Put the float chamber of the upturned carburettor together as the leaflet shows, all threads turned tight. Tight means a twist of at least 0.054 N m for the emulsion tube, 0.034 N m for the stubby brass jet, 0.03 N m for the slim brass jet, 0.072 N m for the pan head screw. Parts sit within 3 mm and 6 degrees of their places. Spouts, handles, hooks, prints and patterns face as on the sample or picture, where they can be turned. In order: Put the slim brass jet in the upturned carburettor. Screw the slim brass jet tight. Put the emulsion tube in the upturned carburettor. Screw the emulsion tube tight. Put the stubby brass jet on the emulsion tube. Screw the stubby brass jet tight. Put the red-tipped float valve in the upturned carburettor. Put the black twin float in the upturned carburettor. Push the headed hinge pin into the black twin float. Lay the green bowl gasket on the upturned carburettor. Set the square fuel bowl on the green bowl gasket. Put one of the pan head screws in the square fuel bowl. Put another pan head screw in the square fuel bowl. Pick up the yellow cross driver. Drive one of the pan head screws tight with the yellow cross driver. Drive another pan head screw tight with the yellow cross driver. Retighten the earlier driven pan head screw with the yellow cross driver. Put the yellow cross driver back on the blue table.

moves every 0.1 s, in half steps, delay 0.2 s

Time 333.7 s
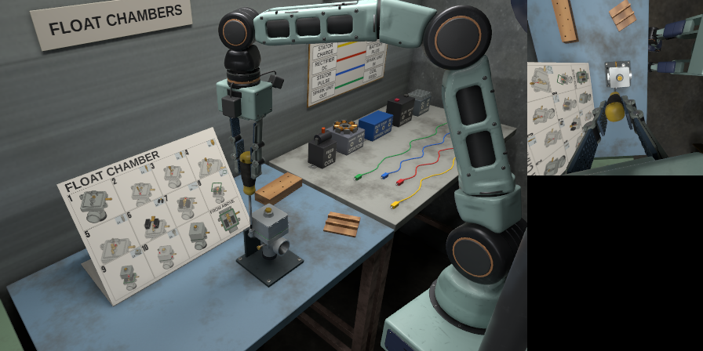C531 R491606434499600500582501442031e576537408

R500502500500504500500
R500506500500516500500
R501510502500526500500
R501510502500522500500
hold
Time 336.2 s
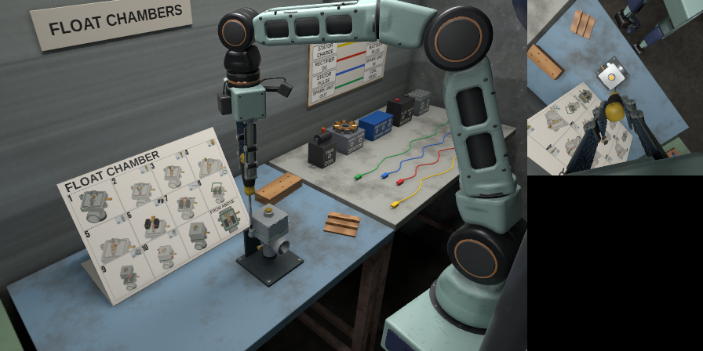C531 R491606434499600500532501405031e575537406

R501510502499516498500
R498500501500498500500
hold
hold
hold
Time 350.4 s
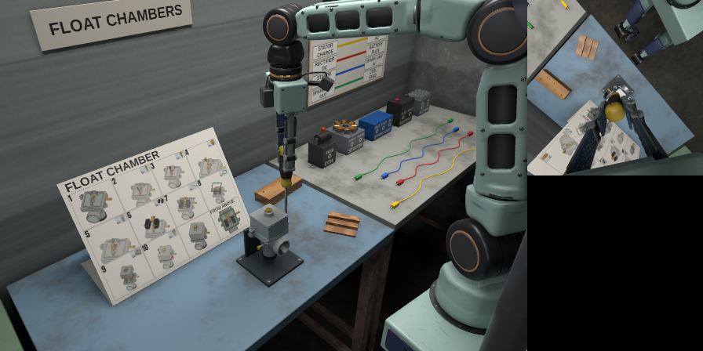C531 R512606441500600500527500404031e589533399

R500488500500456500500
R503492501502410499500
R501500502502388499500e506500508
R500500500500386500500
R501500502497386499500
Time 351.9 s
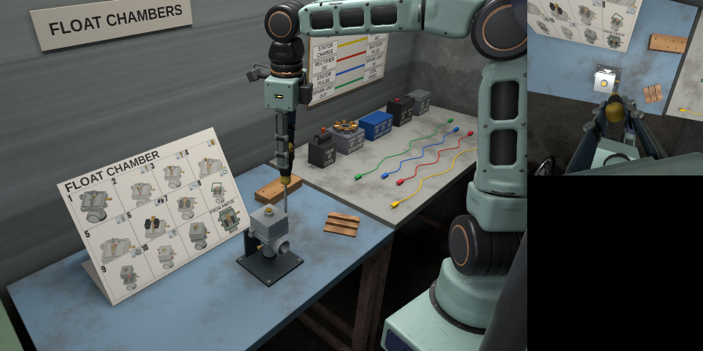C531 R512605442499600500514500599031e593534406

R497500499500384500500e513514544
R499500498500386500500
R500500500500386500500
R499500498500386500500e513528564
R499500498499386498500
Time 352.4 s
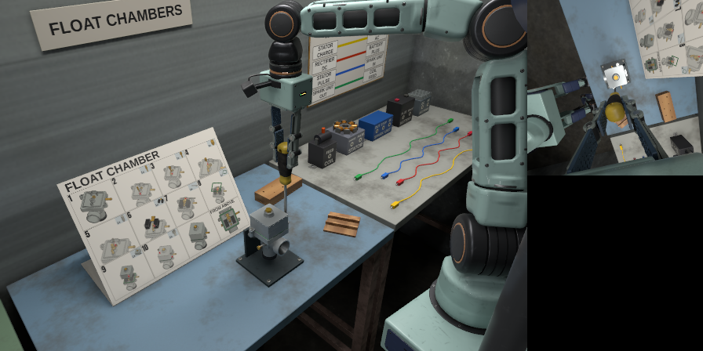C531 R512605442499600500418499558031e597538419

R500500500499384498500
R499502498498392501500
R501506497498434501500
R500510500500478500500
R499510498
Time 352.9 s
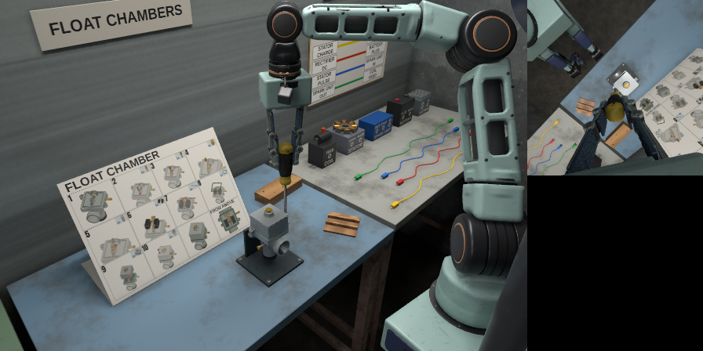C531 R512606442500600499405500468031e599547435

R500510500
R500508500500516500500
R498510501500528500500
R498510501500522500500
hold
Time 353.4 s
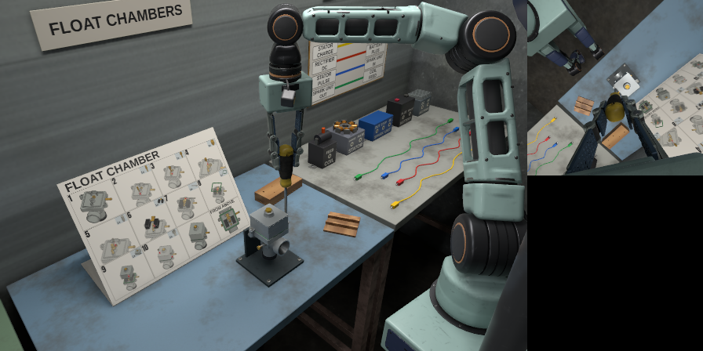C531 R512606441500600500403500475031e598546433

hold
R499510503500516500500
R499510503500524500500
R499510503500528500500
R499510503500530500500
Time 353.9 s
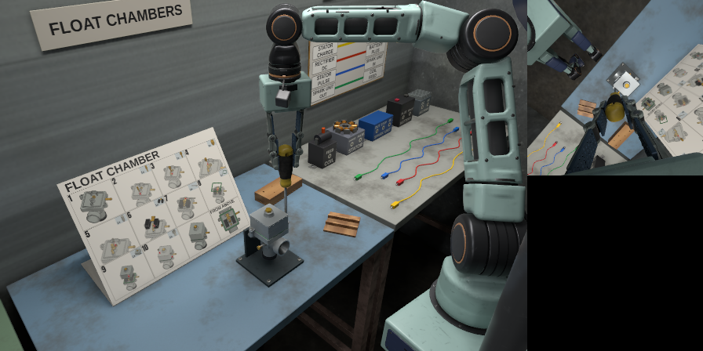C531 R512606441500600500401500485031e598545432

R498510501500530500500
R498510501500528500500
R500510500501528502500
R501510502501530502500
R499510503500530500500
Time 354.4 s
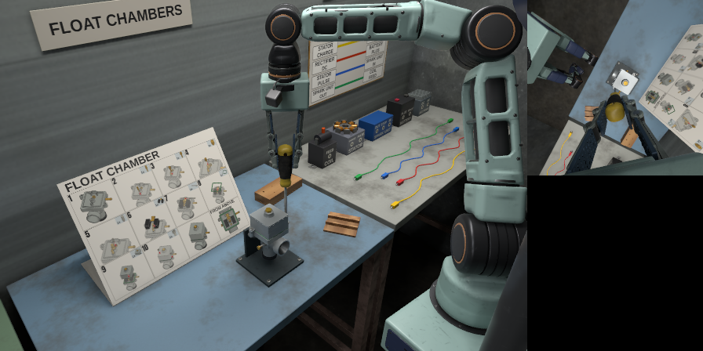C531 R512606441500600500400500506031e598542428

R498512504500528500500
R499512503500524500500
R499512503500518500500
R499512503500516500500
R499512503500514500500
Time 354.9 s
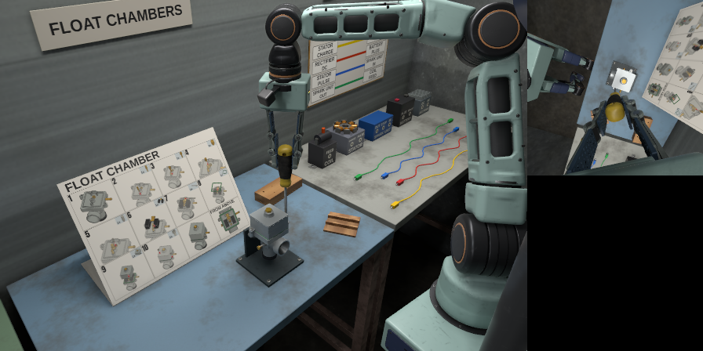C531 R512606441500600500403500523031e598541425

R499512503501514502500
R499512503501514502500
R499512503500514500500
R499512503500516500500
R499512503500516500500
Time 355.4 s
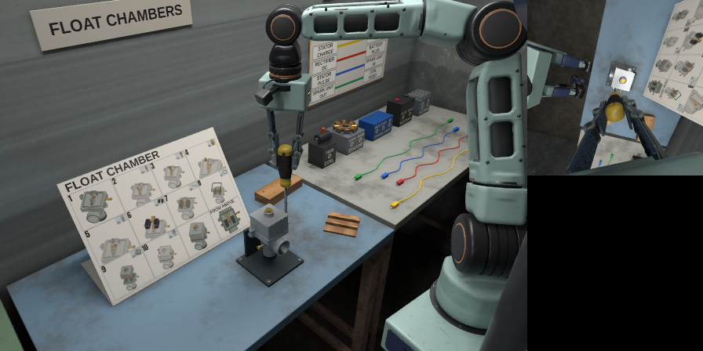C531 R512606441500600500404500529031e597540424

R499512503501514502500
R499512503500514500500
R499512503500516500500
R499512503500516500500
R499512503501514502500
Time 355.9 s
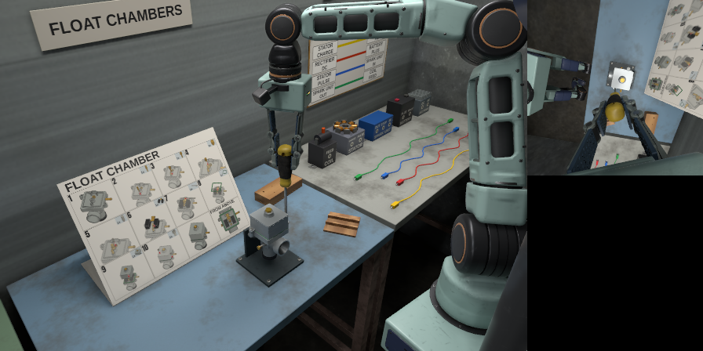C531 R512606441500600499407500537031e597540423

R499512503501514502500e503498498
R498512501500514500500
R499512503500516500500
R499512503501516502500
hold
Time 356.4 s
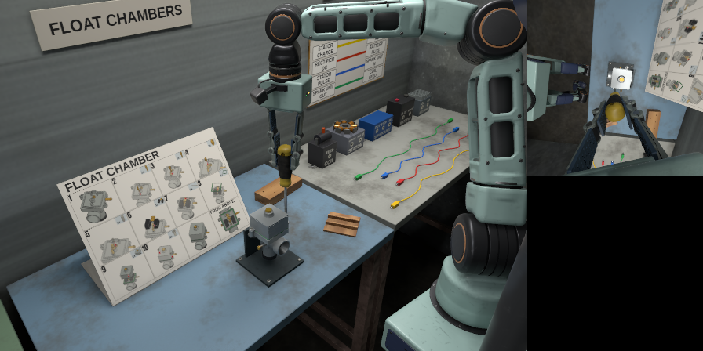C531 R512606441500600500410500543031e597540423

hold
hold
R499512503500516500500
R499512503500526500500
R499512503500530500500
R499512503500532500500
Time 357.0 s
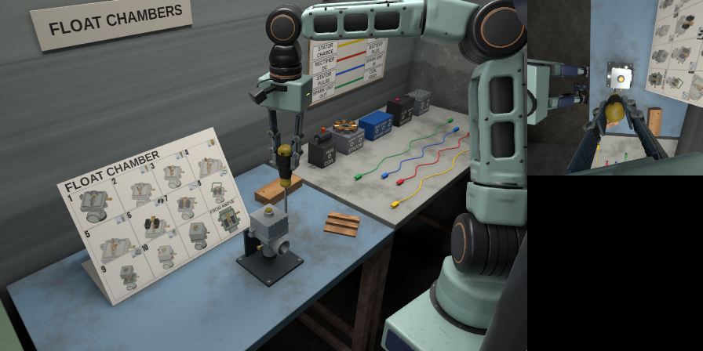C531 R512606441500600500413500549031e597539421

R499512503500532500500
R499512503501530502500
R499512503501530502500
R499512503500530500500
R499512503500526500500
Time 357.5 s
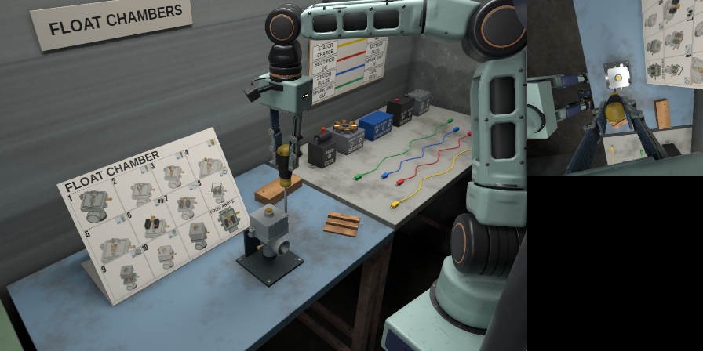C531 R512606441499600500425500566031e596537417

R499512503500520500500
R499512503500518500500
R499512503500516500500
R499512503501516502500
R499512503501516502500
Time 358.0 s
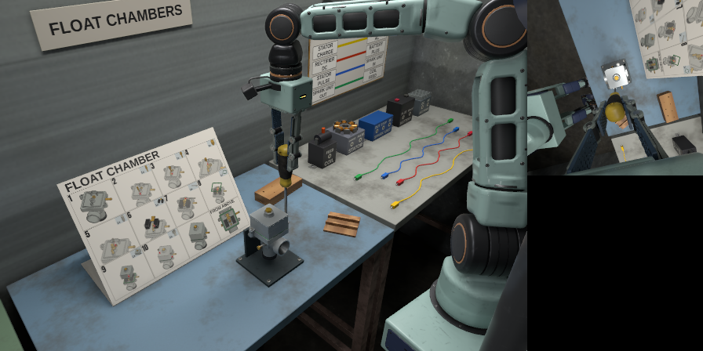C531 R512606441500600499434500575031e596537416

R499512503500516500500
R499512503500518500500
R499512503500518500500
R499512503501516502500
R499512503500516500500
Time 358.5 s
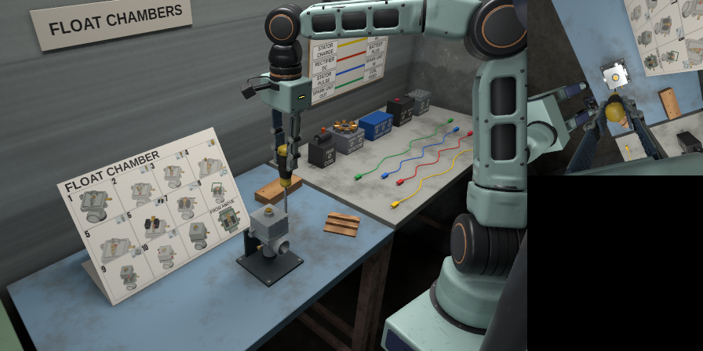C531 R512606441499600500440500580031e595536415

R499512503500518500500
R499512503500524500500
R499512503501530502500
R499512503501532502500
R498500501500498500500
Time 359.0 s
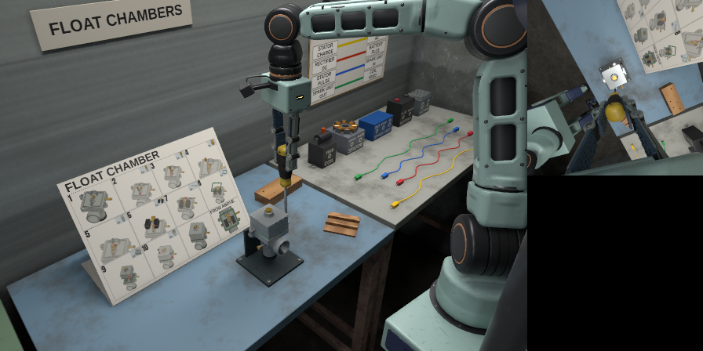C531 R512606441500600499449500586031e595536413

hold
hold
hold
hold
R499506503500516500500
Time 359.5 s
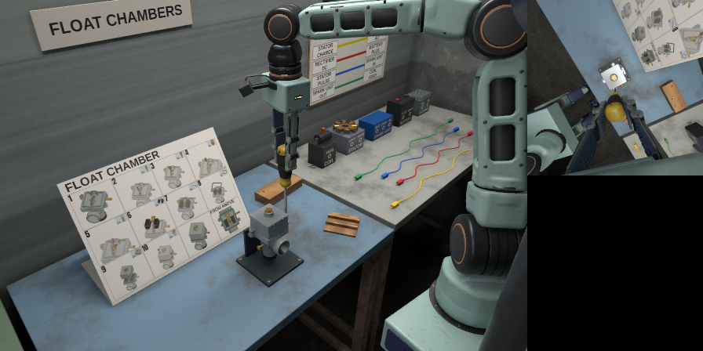C531 R512606442500600499450500587031e595536413

R501510502500528500500
R501512502503520501500
hold
R499512503500510500500
hold
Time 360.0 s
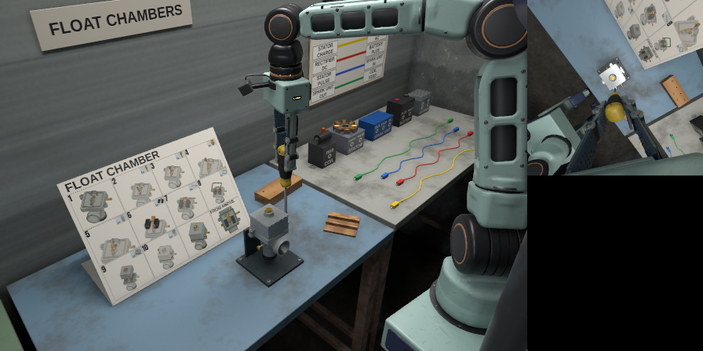C531 R512606441499600500458500591031e595535412

R499512503500512500500
R499512503500524500500
R499512503500534500500
R499512503502528499500
hold
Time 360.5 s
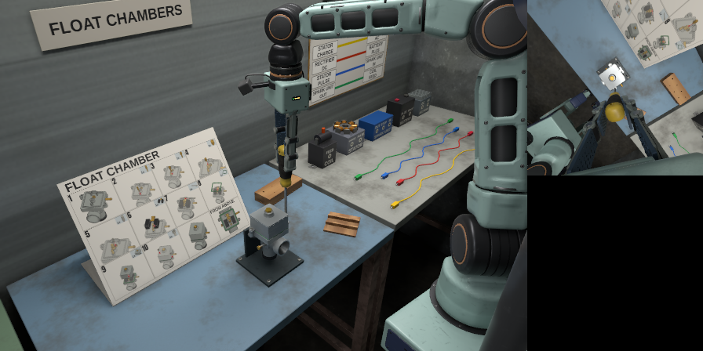C531 R512606442500600499466500594031e594535411

hold
R502512503501510502500
hold
R499512503
R498512504502510499500
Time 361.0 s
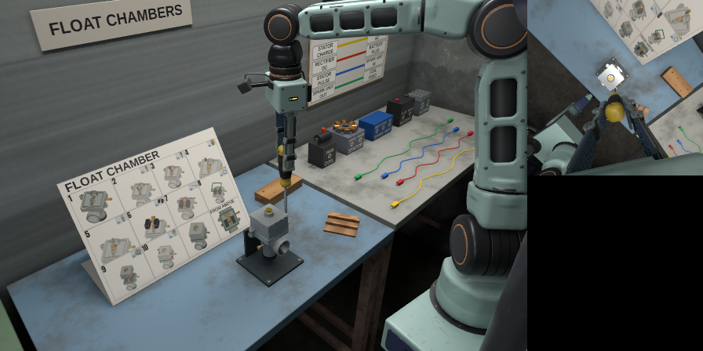C531 R512606441499600500472500596031e594535410

R499512503500524500500
R501512504500536500500
R499512503500530500500
R501512504500528500500
hold
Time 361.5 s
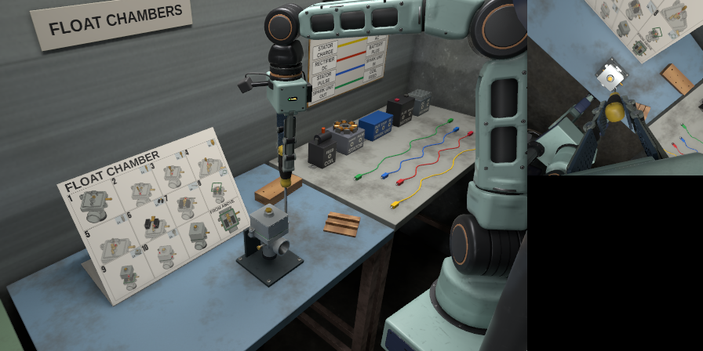C531 R512606441500600500477500597031e593535410

hold
R501510504500510500500
R499504503500498500500
R501486502501498502500
R501464502503498501500
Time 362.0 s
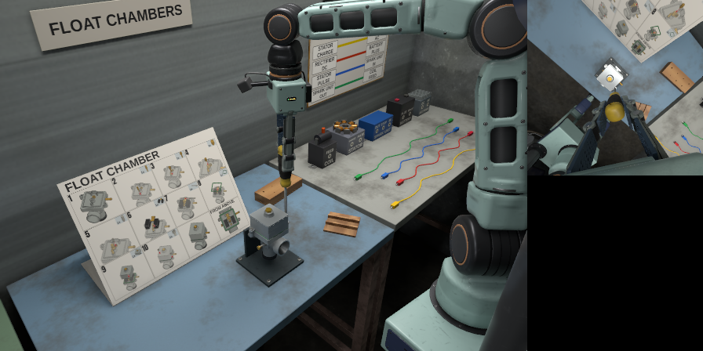C531 R512606442500600500478500598031e593535410

R500444500e497502507
R494436495501496497500e491504516
R481434476501494494500e476506519
R465442449504490492500
R458480425508488490500
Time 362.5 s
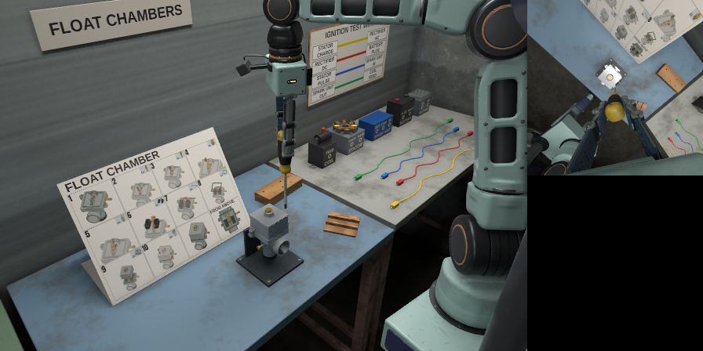C531 R511594441500600501476499597031e591535411

R459520409508486487500
R464550406507484485500
R468566411505484487500
R465576427505484487500
R458584442504484485500
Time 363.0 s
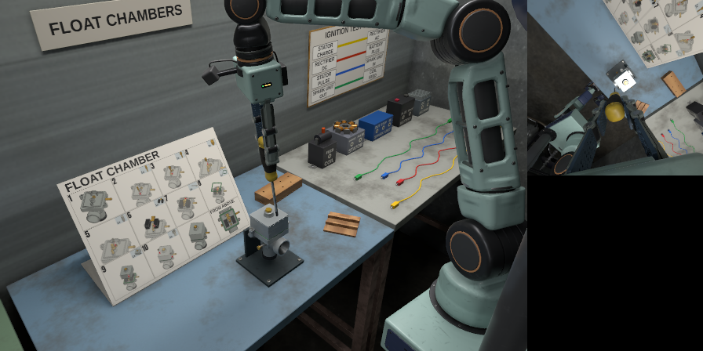C531 R500596419512599509463496593031e578538412

R446590467504484485500e405552531
R439592489504484488500e401562529
R440586508502488489500
R443578520503490491500
R455566523503492493500
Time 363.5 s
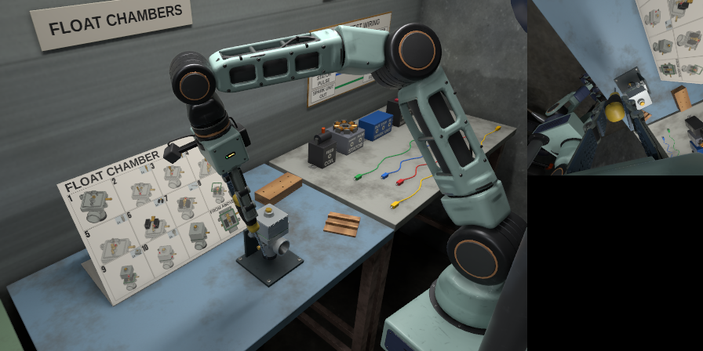C531 R487620409524596516450499586031e553552419

R469554522501494497500
R481540515
R491532511501500502508
R498528504
R500526500500500500500
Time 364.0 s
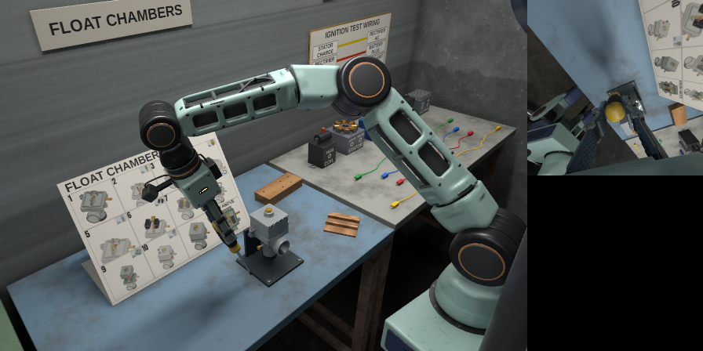C531 R477635414528594518445500584031e543561421

R493522497498500501500
R484520491496500505500
R473530482493500507507
R464530476492500510500e484522509
R456536472492500513500e483522507
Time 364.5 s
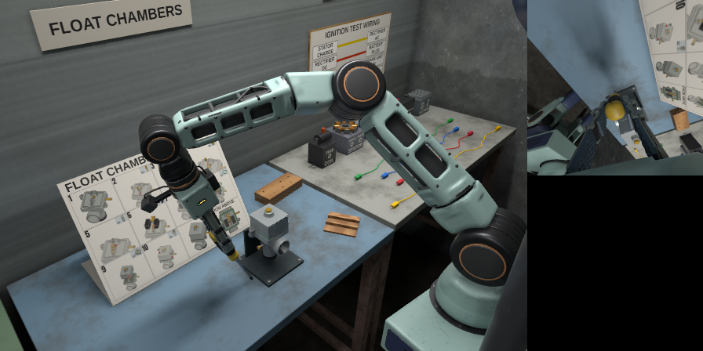C531 R475642413526595517445500584032e541564421

R455542470491500516500e483520504
R458550471490500514500
R460554474490500514500
R464558479491500516500
R472558480491498516500
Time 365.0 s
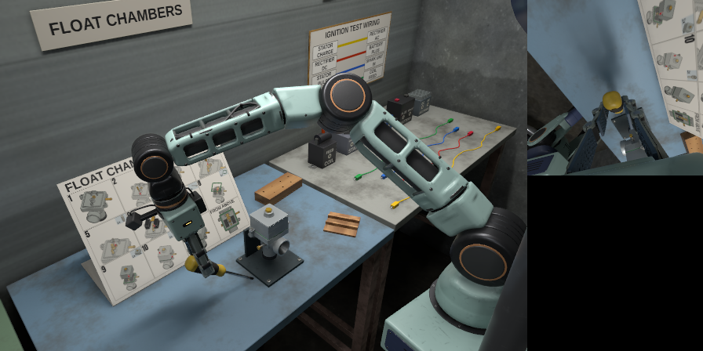C531 R464653405516598510446500584032e535571422

R480556485490500514500
R483554490491500511500
R487548492492500510500
R491538494496500508500
R495526496497500507500
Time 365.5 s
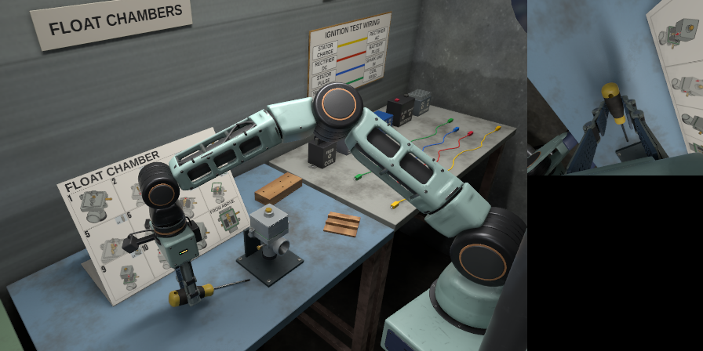C531 R457669401504600503445500584032e534575426

R496518498496500505500e503510515
R499508498
hold
R499508498
hold
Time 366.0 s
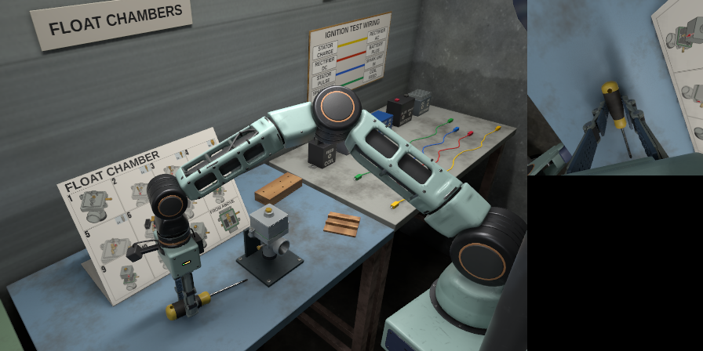C531 R456673400500600500445500584032e535577428

R500502500
hold
hold
hold
R500500500
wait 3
R500500500500500500518
hold
hold
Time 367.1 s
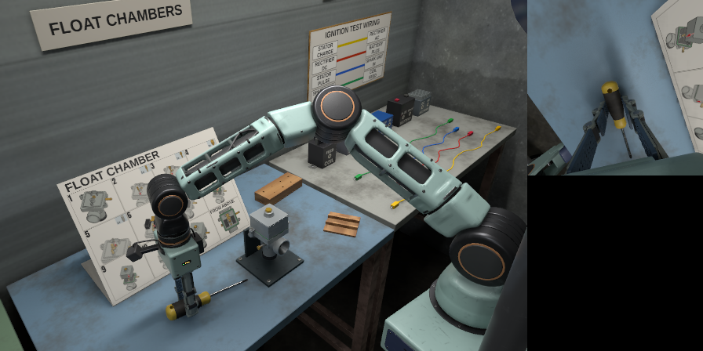C531 R456673400500600500445500584032e535577428

hold
hold
hold
R500484500
R500466500
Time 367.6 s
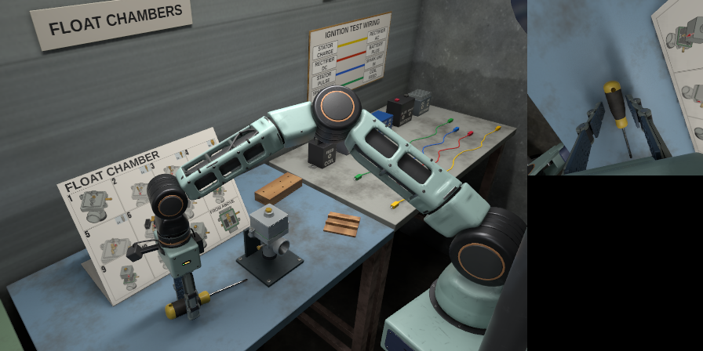C531 R456673400500600500445500584050e535577428

R500450500
R506440498
R520432498
R537434497
R543444495e541460506
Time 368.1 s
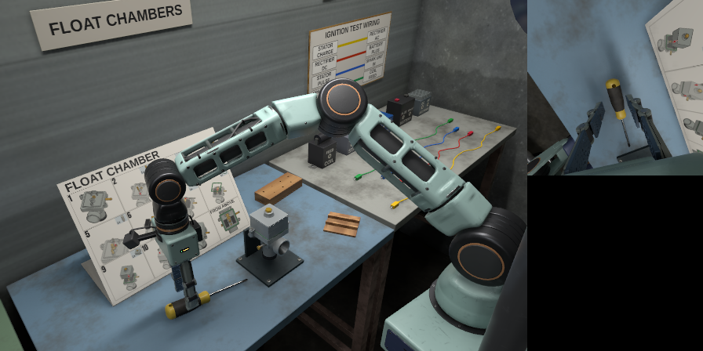C531 R457661400500600500445500584050e539570427

R543460495e536468507
R534476496e529478504
R525486497
hold
hold
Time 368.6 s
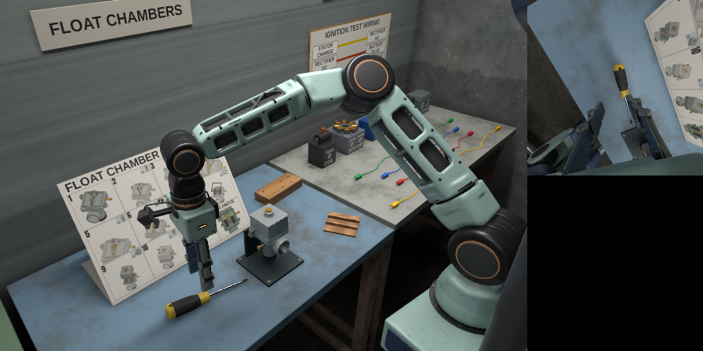C531 R467649399499600500445500584050e549561428

hold
R502500499
hold
R500500500
hold
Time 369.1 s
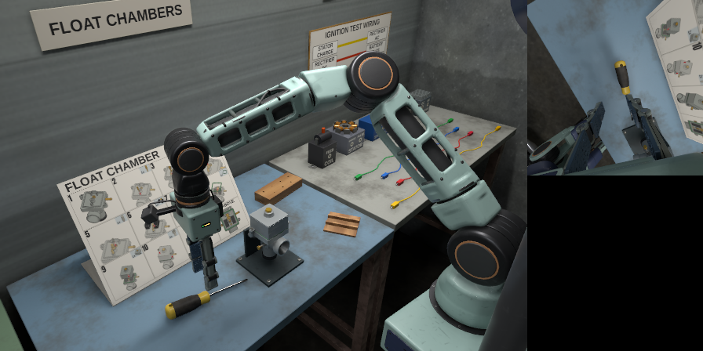C531 R468649399500600500445500584050e549561428

hold
hold
hold
hold
hold
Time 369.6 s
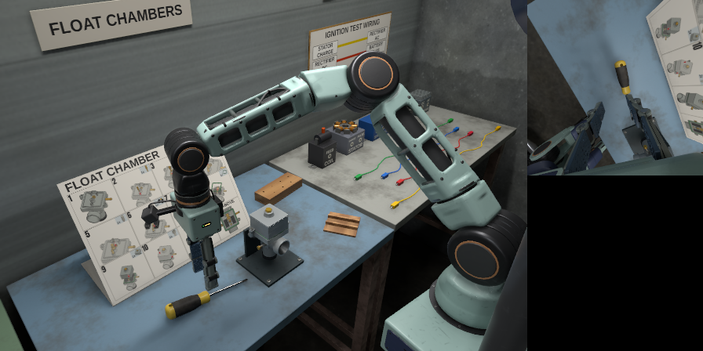C531 R468649399500600500445500584050e549561428

hold
hold
hold
hold
hold
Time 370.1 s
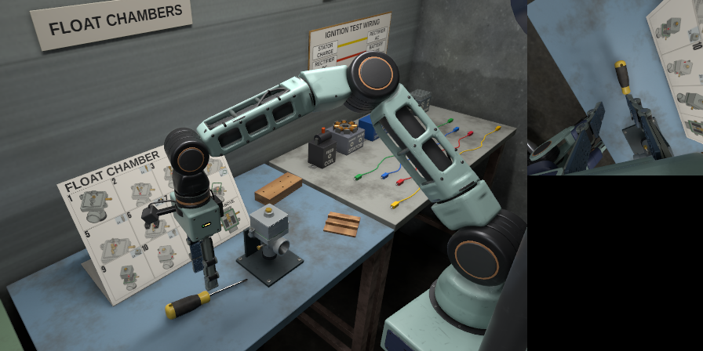C531 R468649399500600500445500584050e549561428

done
